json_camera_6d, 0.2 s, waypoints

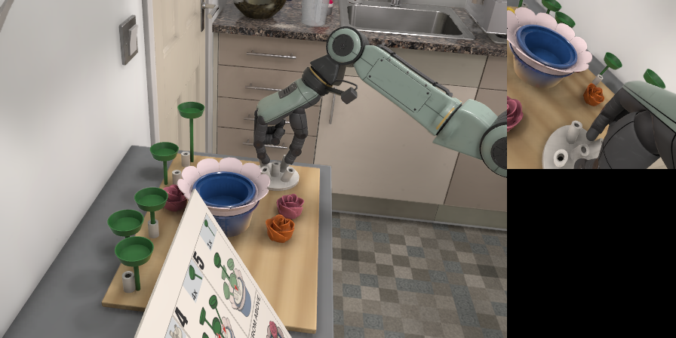R 48 -26 1074, -4 85 53, -100 0 -8, 17, tips 20 30 148, 21 79 150, 8 52 90, -14 48 79. Camera 603, 5 -85 -52
{"arm": {"position": [0.048, -0.026, 1.074], "rotation": [0.066, 0.528, -0.847, -0.997, -0.003, -0.080], "gripper": 0.017, "thumb": [0.020, 0.030, 0.148], "index": [0.021, 0.079, 0.150], "middle": [0.008, 0.052, 0.090], "ring": [-0.014, 0.048, 0.079]}}

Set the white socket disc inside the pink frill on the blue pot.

{"arm": {"position": [0.048, -0.015, 1.081], "rotation": [0.066, 0.529, -0.846, -0.997, -0.004, -0.081], "gripper": 0.011, "thumb": [0.020, 0.034, 0.148], "index": [0.021, 0.074, 0.150], "middle": [0.008, 0.052, 0.090], "ring": [-0.014, 0.048, 0.079]}}
